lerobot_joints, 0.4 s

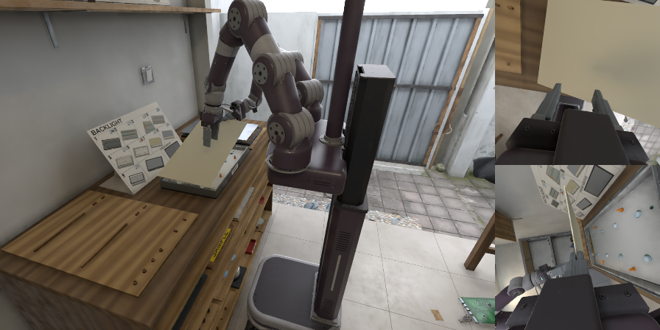R joints 42 52 15 94 -109 -80 103, 459 -272 192, 44 86 -26, -3 -28 -96, 2. L joints -31 26 2 117 -11 26 40, 405 4 208, 17 0 -99, 0 -100 0, 61. Torso joints 765. Base. Camera -40 866 637, 28 -82 -50, -95 -31 -1
{"right_j1.pos": 42.4, "right_j2.pos": 51.7, "right_j3.pos": 15.4, "right_j4.pos": 94.0, "right_j5.pos": -109.3, "right_j6.pos": -80.5, "right_j7.pos": 102.5, "right_grip.pos": 2, "left_j1.pos": -30.9, "left_j2.pos": 26.3, "left_j3.pos": 2.1, "left_j4.pos": 117.5, "left_j5.pos": -11.2, "left_j6.pos": 26.2, "left_j7.pos": 40.5, "left_grip.pos": 64, "t1.pos": 765.1, "forward.pos": 0.0, "left.pos": 0.0, "turn_left.pos": 0.0}

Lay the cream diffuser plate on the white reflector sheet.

{"right_j1.pos": 39.5, "right_j2.pos": 56.6, "right_j3.pos": 14.8, "right_j4.pos": 89.2, "right_j5.pos": -107.8, "right_j6.pos": -80.8, "right_j7.pos": 103.5, "right_grip.pos": 0, "left_j1.pos": -31.0, "left_j2.pos": 26.3, "left_j3.pos": 2.1, "left_j4.pos": 117.6, "left_j5.pos": -11.2, "left_j6.pos": 26.2, "left_j7.pos": 40.5, "left_grip.pos": 64, "t1.pos": 765.2, "forward.pos": 0.0, "left.pos": 0.0, "turn_left.pos": 0.0}
